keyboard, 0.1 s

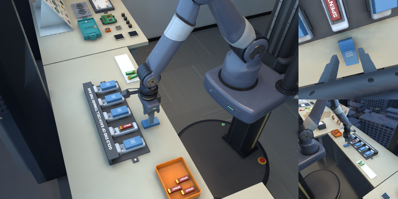R 0 880 740, 0 100 0, -37 0 93, 44. Base. Camera 933, 0 73 69, 100 0 0

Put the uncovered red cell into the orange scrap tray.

> a20 r3 s8 x17
